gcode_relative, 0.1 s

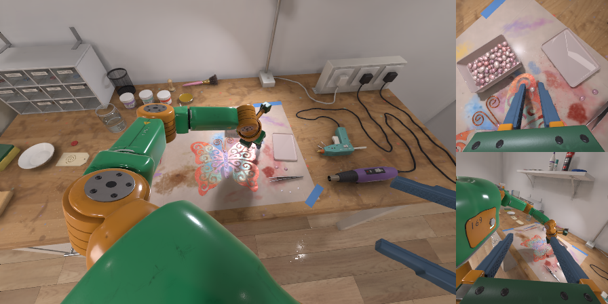R 285 -78 323, -6 97 -23, 99 8 7, 80. L 474 217 21, 41 4 -91, 8 -100 0, 26. Camera 109 45 546, 44 36 -83, 63 -78 0

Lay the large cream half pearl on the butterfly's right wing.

T1 G91 G1 X-0.1 Y0.3 Z0.1
T2 G91 G1 X-0.5 Y-11.6 Z10.1 A-0.2 B-0.1 C-0.3 S25.9
